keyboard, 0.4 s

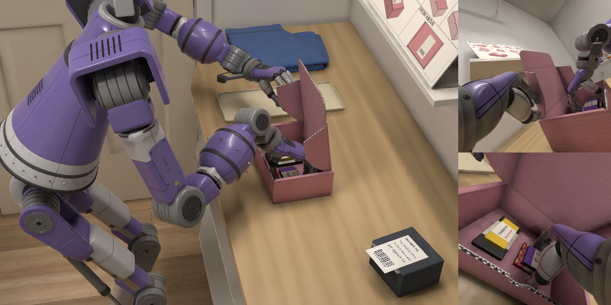R 162 1257 1515, 3 100 -6, 97 -1 23, 72, tips 14 2 124, 20 89 125, 4 91 125, -13 91 122. L 160 1153 1702, 52 61 -60, -48 79 38, 16, tips 15 -31 125, 21 -61 125, 4 -62 126, -13 -63 122. Base. Camera 2023, 0 61 79, 100 0 0

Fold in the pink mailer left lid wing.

R> x1 thumb 1 1 1 middle 0 0 1 L> a5 r3 s37 i1 e8 l5
